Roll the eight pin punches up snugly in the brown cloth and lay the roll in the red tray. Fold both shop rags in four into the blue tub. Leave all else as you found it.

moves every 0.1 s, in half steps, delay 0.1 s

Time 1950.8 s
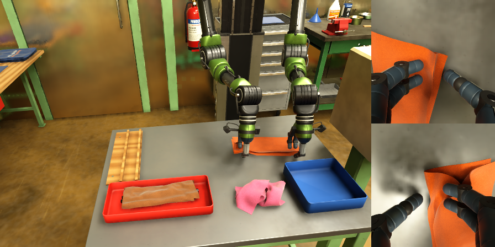C533 R553676461501598522506478597028t500477645i512522646m488522646e528610549 L603676459500598521503521402028t500523646i512478647m488478647e619612549

R499498490482500502500 L499496490482500500500
R499496488486500501500 L499496488486500499500
R501496488486500501500 L499494486488500499500
R501494488488500501500 L499494488488500501500
R499492490488500501500t500499500 L499492490488500501500t500501500i500499500m500499500
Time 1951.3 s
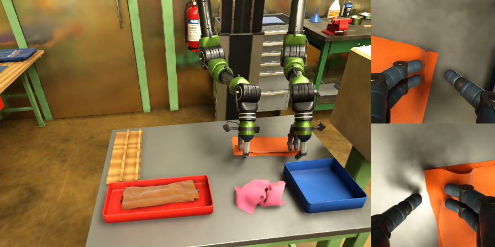C533 R553676459501600509506491599030t500476645i512523646m488523646e528612554 L602676456500600509503509400029t500524646i512477646m488477647e620614553

R499484490488500501500 L499486492488500501500
R499476494490500501500i500501500m500501500 L499478494490500499500i500499500
R499466494492500501500 L499466494492500499500
R500458498494500501500t500498500i500503500m500503500 L500456498494500499500t500502500i500497500m500498500
R500442504 L500442504
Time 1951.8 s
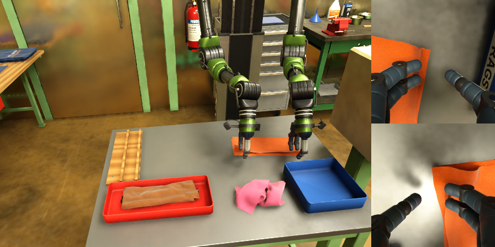C533 R553673456500600502506498600031t500475645i512524646m488524646e527613555 L602673454500600502503502400031t500525646i512476647m488476647e620614555

R501432512t500496500i500504500m500504500 L499430510t500504500i500497500m500496500
R501428516 L499428516i500497500
R500434518 L500434518i500498500
R499454514 L501456516
R499476508500500500500
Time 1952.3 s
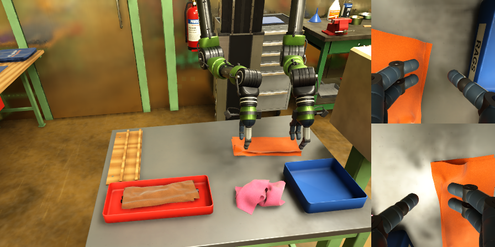C533 R553661458500600500506500600040t500471646i512528647m488528646e527614557 L602660455500600500503500400039t500529646i512472647m488472647e620615557

L500490504500500500500
hold
R500498502
hold
R496496502500502500500t500499500i500501500m500501500 L498498504500494500500t500501500i500499500m500499500
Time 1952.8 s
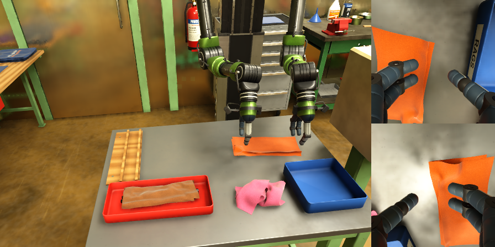C533 R553658459500600500506500600040t500471646i512528647m488528646e527614558 L602658456500600500503500400040t500529646i512472647m488472647e620615557

R488492499500504500500 L496500504500480500500
R474486496500506500500t500498500i500502500m500502500 L493500507500466500500t500501500i500499500m500498500
R459478492500506500500i500501500 L491500509500458500500t500501500i500499500
R445470487500506500500t500498500i500502500m500502500 L485502513500456500500t500502500i500498500
R430464482500508500500 L481502516500456500500
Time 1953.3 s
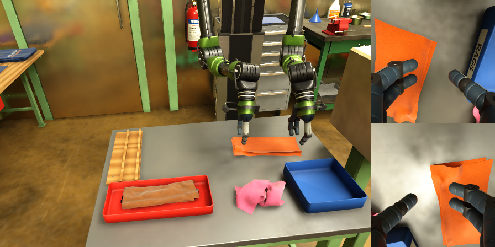C533 R550656458500600500509500600043t500469646i512530647m488530647e526614557 L602658456500600500517500401042t500530646i512471647m488471647e619615557

R424462481500508500500t500498500i500502500m500502500 L477504518500454500500t500502500i500498500m500498500
R420462481500508500500 L476504520502454500500
R422464481500508500500t500498500i500502500m500502500 L474504520502454500500t500502500i500498500
R426468480500508500500 L472504523502456500500t500501500
R434474482500508500500 L472504523500456500500t500502500i500498500m500498500
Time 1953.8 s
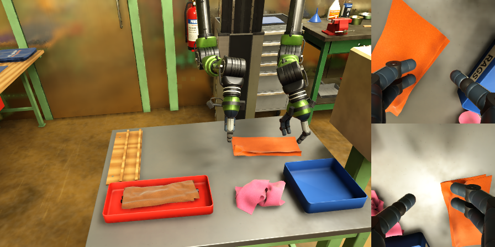C533 R535649454500600500514500599048t500467645i512532647m488532647e523613554 L597659460499600501547501412047t500533646i512469647m488469647e617615556

R440480483498508500500 L472506523500456500500t500501500
R444484485498510502500 L472508523500454500500t500501500
R448486484500510502500 L470510523500452500500t500501500
R450488484500512500500 L468512525500452500500i500499500m500499500
R454490484500512500500 L466516527500452500500t500501500
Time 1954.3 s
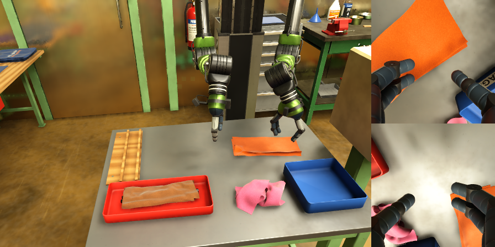C533 R523645450500600500520500598049t500466645i512533647m488533646e520612551 L592660464499600501572501430050t500534646i512467647m488467647e613614555

R461492487500512500500 L462518527500452500500t500502500i500498500m500498500
R471492490500510500500 L462522529500452500500
R482494496500508500500 L462524529500454500500
L464524527502454502500i500499500
L468524523502452502500t500501500i500499500m500499500
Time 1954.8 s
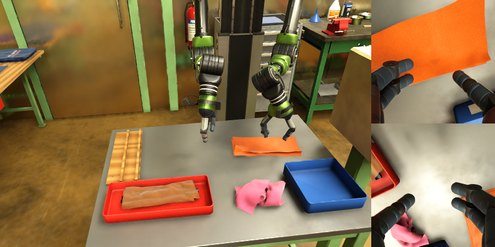C533 R516644447500600500527500596049t500466645i512533647m488533646e518610548 L584664469499600500590501457053t500536646i512465647m488465647e609612553

L475524518502452502500
L481526516500458500500i500499500
L487524509500470500500
L491526509500480500500
R500498502 L495526506500486500500
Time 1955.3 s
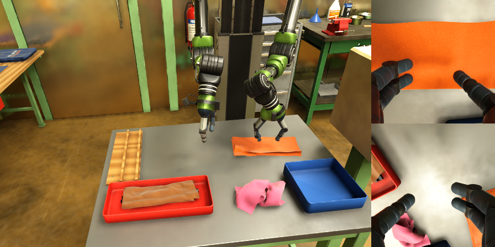C533 R515644447500600500528500596049t500466645i512533647m488533646e518610548 L579670472498600500599502486055t500537646i512465647m488465647e606610550

L496524504500488500500
L496522502500488500500
L498520502500490500500
L500518504
L500516504
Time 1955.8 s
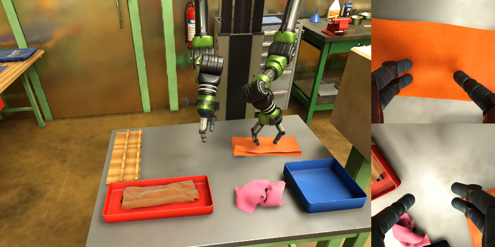C533 R515644447500600500528500596049t500466645i512533647m488533646e518610548 L578675473498600500600502495055t500537646i512464646m488465647e605609548

L500514502
L500512502
L502508502
L502506502
Lm500499500
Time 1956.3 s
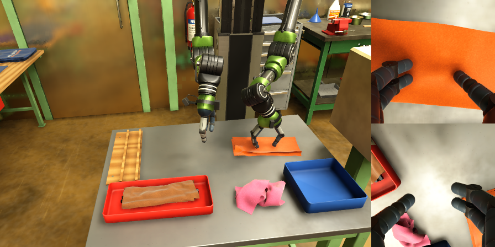C533 R515644447500600500528500596049t500466645i512533647m488533646e518610548 L578677473498600500600502497055t500537646i512464646m488465647e604609548

Lt500499500i500501500m500501500
hold
hold
Lt500491499i500507499m500507499
Lt500482496i500514498m500514497
Lt500476493i500518496m500519496
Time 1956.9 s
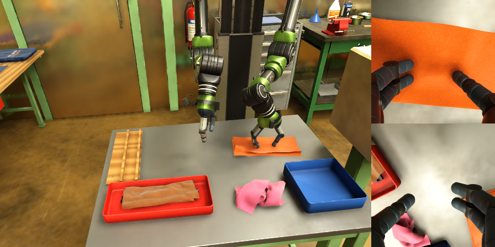C533 R515644447500600500528500596049t500466645i512533647m488533646e518610547 L578678473498600500600502497047t500532645i512468646m488468646e604609548

Lt500485496i500513498m500513498
Lt500495500i500506500m500506500
Lt500502502
Lt500506503i500497501m500497501
Lt500512503i500491502m500491502
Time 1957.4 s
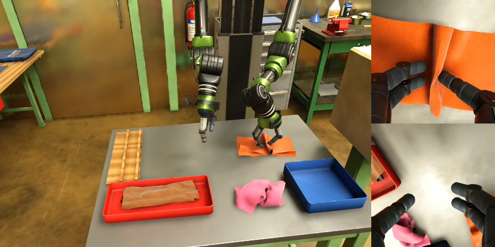C533 R515644447500600500528500596049t500466645i512533647m488533646e518610547 L578678473498600500600502496016t500516642i512482644m488483644e604609548

Lt500516503i500487502m500487502
Lt500514502i500488502m500487502
Lt500510502i500489502m500489502
Lt500507501i500492501m500492501
Li500494501m500494501
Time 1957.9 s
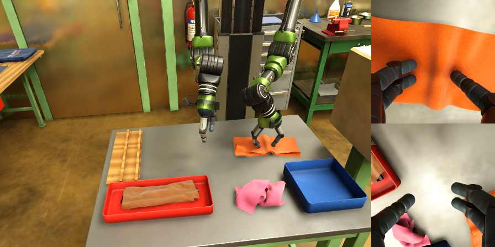C533 R515644447500600500528500596049t500466645i512533647m488533646e518610547 L578678473498600500600502496047t500533645i512469646m488469646e604609548

Lt500502500i500498500m500498500
Lt500491498i500507499m500507499
Lt500481495i500515497m500515497
Lt500475492i500520495m500520495
Lt500482495i500515497m500515497
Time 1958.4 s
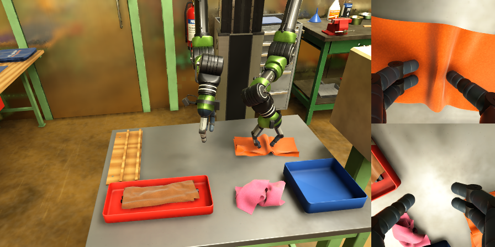C533 R515644447500600500528500596049t500466645i512533647m488533646e518610547 L578678473498600500600502496029t500522642i512476645m488476645e604609548

Lt500494500i500507500m500507500
Lt500501503
Lt500507504i500496502m500496502
Lt500512504i500490502m500490502
Lt500516504i500486503m500486503
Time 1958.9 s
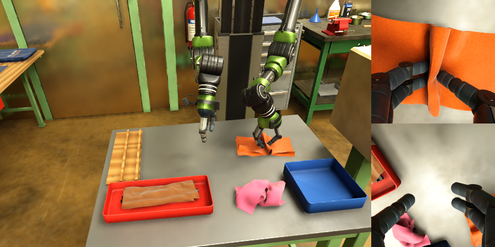C533 R515644447500600500528500596049t500466645i512533647m488533646e518610548 L578678473498600500600502496013t500515642i512484644m488485644e604609548

Lt500514502i500488502m500488502
Lt500511502i500490502m500490502
Lt500507501i500493501m500492501
Lt500505501i500494501
Lt500502500i500498500m500498500
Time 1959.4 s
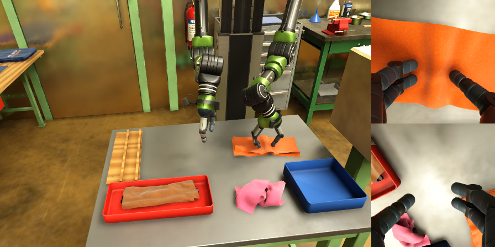C533 R515644447500600500528500596049t500466645i512533647m488533646e518610547 L578678473498600500600502496044t500531646i512470647m488470647e604609548

Lt500491498i500507499m500507499
Lt500481495i500514497m500515497
Lt500475492i500519495m500519495
Lt500483494i500515496m500515496
Lt500495499i500507499m500507499
Lt500503503i500501502m500501502
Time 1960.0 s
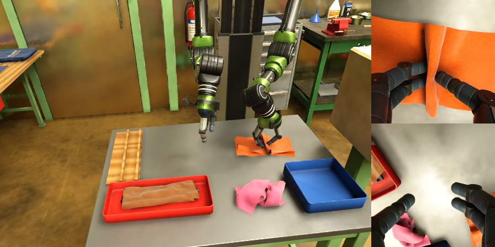C533 R515644447500600500528500596049t500466645i512533647m488533646e518610547 L578678473498600500600502496005t500509639i512487642m488487642e604609548

Lt500505505i500498503m500498503
Lt500505503i500497502
Lt500503502
Li500498501m500498501
Lt500502501
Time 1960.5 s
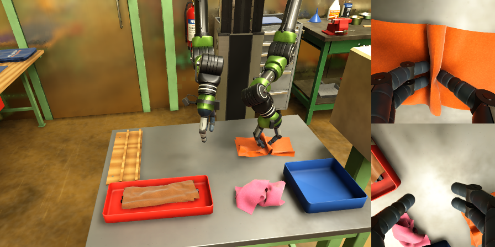C533 R515644447500600500528500596049t500466645i512533647m488533646e518610548 L578678473498600500600502496009t500513643i512487645m488487645e604609548

Lt500503501i500498501m500497501
Li500498501
L500500502500500502500t500506502i500494502m500494502
Lt500508502i500492502m500492502
L502500502500500504500t500508501i500492501m500492501
Lt500504501i500496501m500495501
Li500498500
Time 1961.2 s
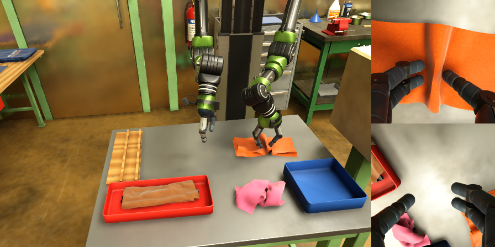C533 R515644447500600500528500596049t500466645i512533647m488533646e518610547 L578678473497600500600503497025t500522645i512479646m488479646e604609548

L502502504500500502500t500497499i500503499m500503499
L502502504500500504500t500489496i500510497m500510497
Lt500481492i500516495m500516495
L500500502500500504500t500480491i500516494m500516494
L500498502t500486494i500512496m500513496
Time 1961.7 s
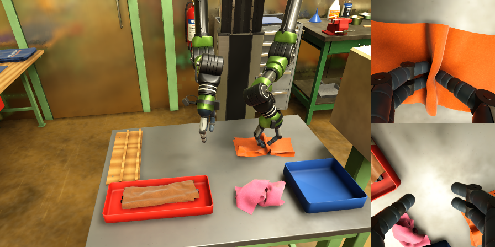C533 R515644447500600500528500596049t500466645i512533647m488533646e518610547 L578678473495600500600505497001t500508640i512490643m488490643e605609548

Li500509497
L502498502500500502500t500490497i500510497m500509497
Lt500489496m500510497
L502498502500500502500i500511496m500510496
Lt500488494m500512495
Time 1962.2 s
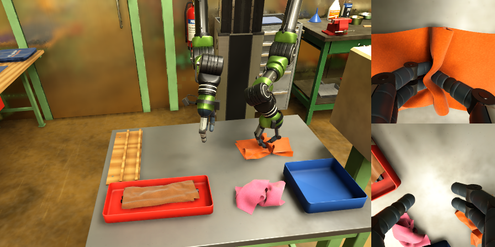C533 R515644447500600500528500596049t500466645i512533647m488533646e518610548 L578678473494600501600506497000t500506641i512491644m488492644e606609548

Li500512495
hold
hold
Li500512495
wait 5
L502500502
hold
hold
L502494502
L502488502498500498500
L500478502
L500468502500502496500
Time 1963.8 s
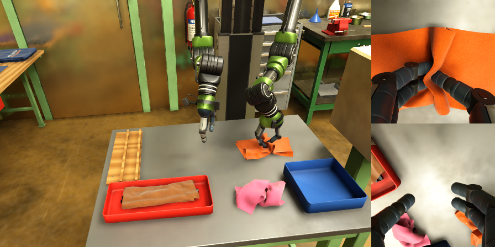C533 R515644447500600500528500596049t500466645i512533647m488533646e518610548 L578677473494600501600507497000t500506641i512492644m488492644e606610549

L500462500500502496500
L500458500500502496500
L500456500500506496500
L502456498500512498500
L502454498500518498500
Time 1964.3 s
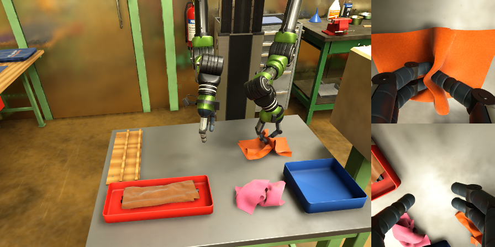C533 R515644447500600500528500596049t500466645i512533647m488533646e518610548 L578670473496600500600504495000t500506641i512492644m488492644e606610549

L504454496500520500500
L503450494500520500500
L505450494500520500500
L505450492500520500500m500512495
L507450491500522500500
